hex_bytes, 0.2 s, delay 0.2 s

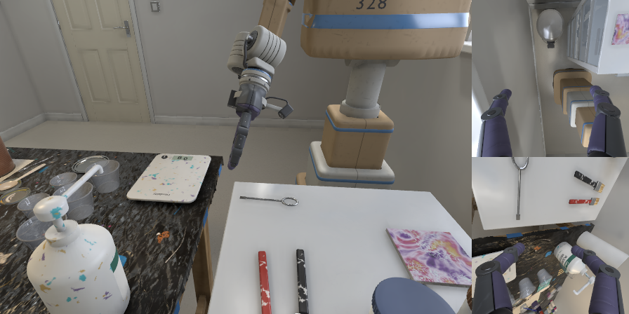R -8 254 434, -27 79 -56, 7 -56 -82, 77, tips 0 -51 146, 0 42 144. L 650 98 389, 0 100 0, -99 0 11, 126, tips 0 75 146, 0 -74 147. Camera 514, -1 49 87, 100 1 0

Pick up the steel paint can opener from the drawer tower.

92C77F8BD9EF8C485E9628008407A280080A8017FF7FE8008008007FF000800800800800800800
